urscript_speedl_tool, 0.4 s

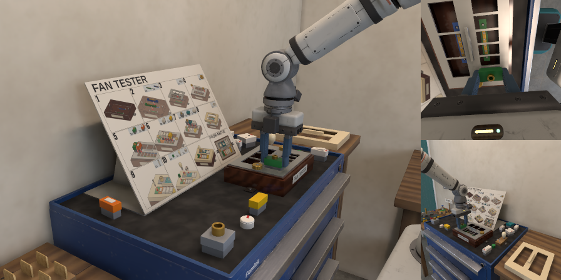R 157 320 849, 0 100 1, 84 0 -55, 44. Camera 389, 0 30 95, 100 -1 0

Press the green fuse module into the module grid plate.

speedl(in_tool([0.000, 0.001, 0.036, 0.00, 0.00, 0.00]), a=5)
rq_move(174)
